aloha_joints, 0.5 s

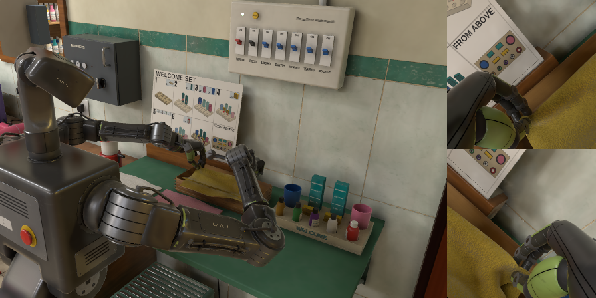R joints 59 37 -51 95 35 -64 36, 637 -170 952, 29 5 -95, 94 18 30, 3, tips 15 39 123, 23 58 126, 5 58 125, -10 43 56, -22 42 51. L joints 84 25 -88 89 37 -61 66, 638 36 951, 29 -5 -96, -94 18 -29, 0, tips 17 -45 122, 23 -59 125, 6 -56 124, -10 -43 56, -22 -42 51. Torso joints 383. Base. Camera -416 -701 1559, 79 48 -39, 53 -85 4
[1.467, 0.432, -1.527, 1.545, 0.638, -1.059, 1.154, 0.00, 0.017, -0.045, 0.122, 0.023, -0.059, 0.125, 0.006, -0.056, 0.124, -0.010, -0.043, 0.056, -0.022, -0.042, 0.051, 1.034, 0.647, -0.886, 1.655, 0.619, -1.119, 0.625, 0.03, 0.015, 0.039, 0.123, 0.023, 0.058, 0.126, 0.005, 0.058, 0.125, -0.010, 0.043, 0.056, -0.022, 0.042, 0.051, 0.383, 0.000, 0.000, 0.000]

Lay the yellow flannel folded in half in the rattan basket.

[1.409, 0.396, -1.567, 1.445, 0.500, -0.954, 1.213, 0.00, 0.018, -0.064, 0.113, 0.021, -0.046, 0.120, 0.005, -0.047, 0.119, -0.010, -0.042, 0.056, -0.022, -0.042, 0.051, 0.977, 0.609, -0.898, 1.554, 0.523, -0.967, 0.622, 0.00, 0.018, 0.063, 0.113, 0.021, 0.044, 0.120, 0.005, 0.045, 0.119, -0.010, 0.043, 0.056, -0.022, 0.042, 0.051, 0.383, 0.000, 0.000, 0.000]
